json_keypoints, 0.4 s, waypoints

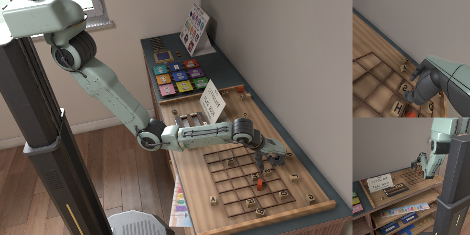R 700 -225 907, 0 0 -100, 99 10 0, 21, tips 20 28 149, 20 84 150, 8 52 89, -13 49 80. Base. Camera 280 -1024 1802, 9 81 -58, 98 -19 -12
{"arm": {"points": [699.3, -224.8, 1027.3, 679.2, -227.0, 907.3, 720.0, -222.7, 907.4], "thumb": [19.7, 28.0, 148.7], "index": [19.9, 84.0, 150.0], "middle": [7.5, 52.3, 89.4], "ring": [-13.4, 48.8, 79.7]}, "base": [0.0, 0.0, 0.000]}

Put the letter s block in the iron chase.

{"arm": {"points": [699.6, -222.4, 1008.4, 679.6, -224.9, 888.4, 720.3, -219.9, 888.5], "thumb": [19.6, 28.2, 148.7], "index": [19.6, 84.0, 149.9], "middle": [7.4, 52.3, 89.6], "ring": [-13.5, 49.0, 79.4]}}
